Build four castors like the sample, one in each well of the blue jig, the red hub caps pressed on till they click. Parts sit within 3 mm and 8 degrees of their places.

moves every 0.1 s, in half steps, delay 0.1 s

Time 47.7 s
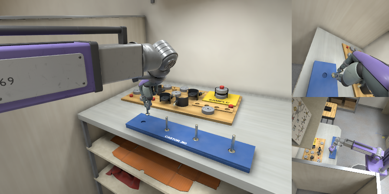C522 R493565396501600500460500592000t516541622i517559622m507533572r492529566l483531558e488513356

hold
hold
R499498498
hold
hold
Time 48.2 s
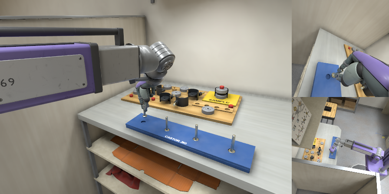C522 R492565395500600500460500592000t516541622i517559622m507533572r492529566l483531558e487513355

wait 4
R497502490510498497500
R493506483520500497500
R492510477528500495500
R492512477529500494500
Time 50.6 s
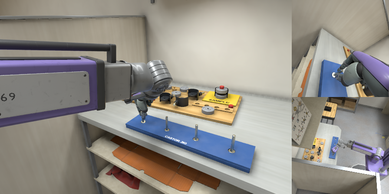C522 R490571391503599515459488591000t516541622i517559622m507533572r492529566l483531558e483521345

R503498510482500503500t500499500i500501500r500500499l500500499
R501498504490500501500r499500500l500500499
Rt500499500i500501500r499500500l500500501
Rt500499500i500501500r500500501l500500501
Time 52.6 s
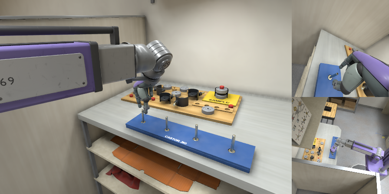C522 R490562395501600500460500592026t515517622i515579623m507536587r491532579l482532570e485510355

R488482596501512502500t500492500
R487494615500514500500
R486498626502516499500
R485500630502516499500
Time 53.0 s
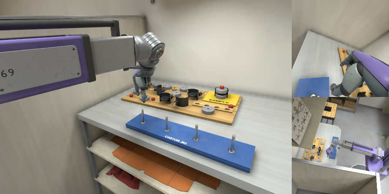C522 R487560417500600499469501595037t515509622i515585623m507536587r491532579l482532570e483508374

R484502633502516499500
R484506633502516499500
R485512630502518499500
R485516630502518499500
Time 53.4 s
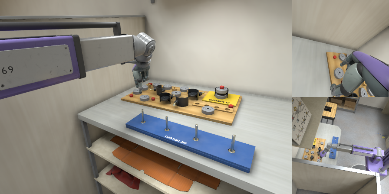C522 R484561444500600499480501598037t515509622i515585623m507536587r491532579l482532570e479510398

R484518624502516499500
R486518618502514499500
R489516598504512499500
R492514572504510499500
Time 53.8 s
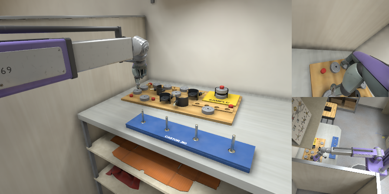C522 R482565468500600499490501599037t515509622i515585623m507536587r491532579l482532570e476513419

R494510547
R498504523502504499500
R498500509
hold
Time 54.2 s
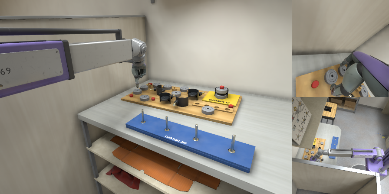C522 R481566475500600500493500600037t515509622i515585623m507536587r491532579l482532570e475515425

hold
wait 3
R503496497
hold
hold
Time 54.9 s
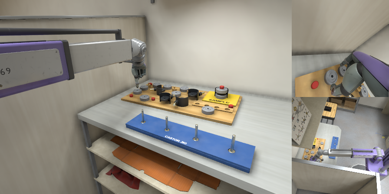C522 R481566475500600500493500600037t515509622i515585623m507536587r491532579l482532570e475514425

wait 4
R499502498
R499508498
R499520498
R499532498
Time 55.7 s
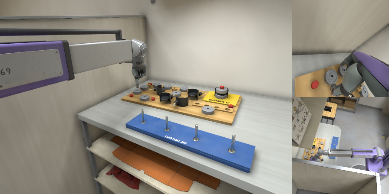C522 R481568475500600500493500600037t515509622i515585623m507536587r491532579l482532570e475516425

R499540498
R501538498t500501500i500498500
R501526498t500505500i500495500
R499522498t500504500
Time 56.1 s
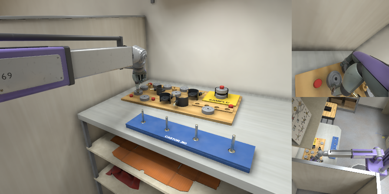C522 R481574475500600500493500600035t515510621i515584623m507536587r491532579l482532570e475522426

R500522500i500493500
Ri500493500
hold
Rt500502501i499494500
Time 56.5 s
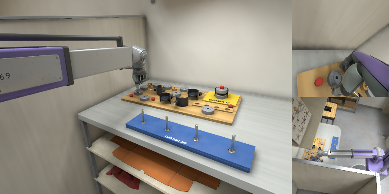C522 R481574475501600498493502600029t515512621i515576623m507536587r491532579l482532570e475522426

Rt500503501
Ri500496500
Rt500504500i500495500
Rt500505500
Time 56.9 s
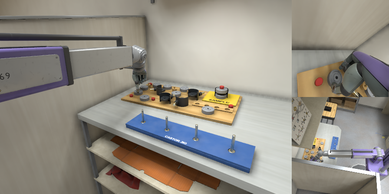C522 R481574474501600498494502600026t515513622i515572623m507536587r491532579l482532570e475521426

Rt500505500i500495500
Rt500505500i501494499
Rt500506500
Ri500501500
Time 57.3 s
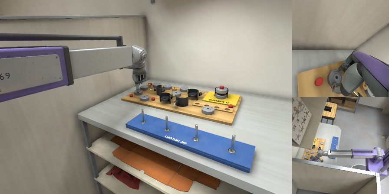C522 R481574474501600498494502600022t515514622i515565623m507536587r491532579l482532570e475521426

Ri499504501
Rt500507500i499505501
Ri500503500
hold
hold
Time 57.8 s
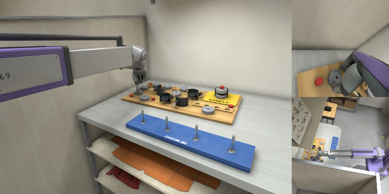C522 R481574474501600498494502600024t515514622i515569623m507536587r491532579l482532570e475521426

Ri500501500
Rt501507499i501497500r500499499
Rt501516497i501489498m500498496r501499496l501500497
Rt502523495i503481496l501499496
